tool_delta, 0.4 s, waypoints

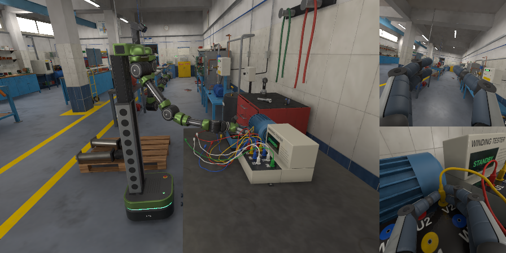R 379 490 1172, 87 14 -48, -48 1 -87, 6, tips 0 -13 144, 12 10 147, -12 11 146. L -294 202 2399, -24 -42 88, 97 -11 21, 40, tips 0 29 146, 12 -28 147, -12 -28 146. Base. Camera 1531, -1 35 94, 100 3 0

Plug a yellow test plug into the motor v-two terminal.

R482499502500498500494t500525486i500476488m500479489 L500500500500500500499t500500500i500500500m500500500 B500500500
